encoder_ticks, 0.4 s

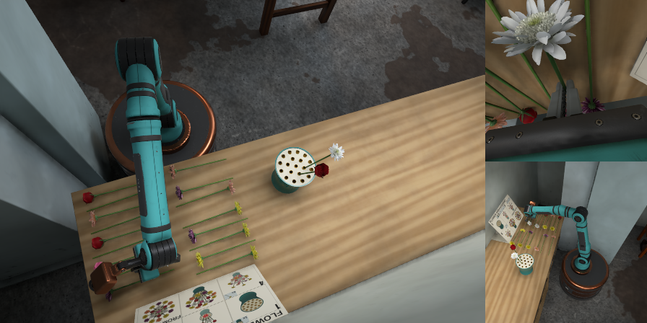R joints 22 11 103 -28 64 91, 671 -350 837, -8 -43 -90, 98 -19 0, 4. Base. Camera 832 -184 1968, -26 28 -92, 51 85 11
2298,2168,3216,1724,2780,3081,4,0,0,2048

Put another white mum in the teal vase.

2268,2128,3155,1910,2916,2971,6,0,0,2048
